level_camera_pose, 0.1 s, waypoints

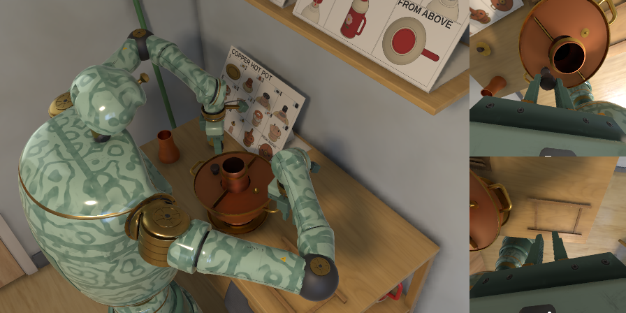R 74 1061 796, 1 100 1, 82 0 -57, 19. L -123 1031 1052, 0 100 0, -1 0 -100, 28. Base. Camera 1309, -5 72 70, 100 7 0
R519765449501600501582500443019 L469758513500600500499500400028 B500500500

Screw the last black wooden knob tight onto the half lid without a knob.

R519765449501600501582500442019 L481757505500600499557499418000
